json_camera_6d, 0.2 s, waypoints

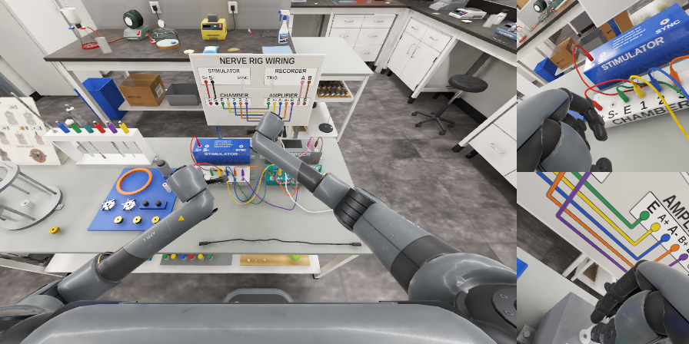R 65 -141 790, 12 51 85, 18 -85 49, 0, tips 16 40 124, 24 56 125, 6 57 125, -14 43 56. L -200 65 645, 0 62 78, 42 71 -56, 9, tips 17 -29 108, 26 -64 109, 6 -44 75, -13 -40 66. Base. Head 0 52. Camera 661, 0 -62 -79
{"right": {"position": [0.065, -0.141, 0.790], "rotation": [-0.976, -0.091, 0.196, 0.178, -0.853, 0.490], "gripper": 0.000, "thumb": [0.016, 0.040, 0.124], "index": [0.024, 0.056, 0.125], "middle": [0.006, 0.057, 0.125], "ring": [-0.014, 0.043, 0.056]}, "left": {"position": [-0.200, 0.065, 0.645], "rotation": [0.907, -0.330, 0.261, 0.421, 0.710, -0.564], "gripper": 0.009, "thumb": [0.017, -0.029, 0.108], "index": [0.026, -0.064, 0.109], "middle": [0.006, -0.044, 0.075], "ring": [-0.013, -0.040, 0.066]}, "base": [0.000, 0.000, 0.000], "head": [0.000, 0.907]}

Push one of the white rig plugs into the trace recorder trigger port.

{"right": {"position": [0.066, -0.137, 0.793], "rotation": [-0.976, -0.091, 0.196, 0.178, -0.853, 0.491], "gripper": 0.000, "thumb": [0.021, 0.070, 0.110], "index": [0.023, 0.040, 0.118], "middle": [0.006, 0.042, 0.117], "ring": [-0.013, 0.042, 0.056]}, "left": {"position": [-0.200, 0.065, 0.645], "rotation": [0.907, -0.331, 0.261, 0.421, 0.710, -0.564], "gripper": 0.009, "thumb": [0.017, -0.029, 0.108], "index": [0.025, -0.064, 0.109], "middle": [0.006, -0.044, 0.075], "ring": [-0.013, -0.040, 0.066]}, "base": [0.000, 0.000, 0.000], "head": [0.000, 0.907]}
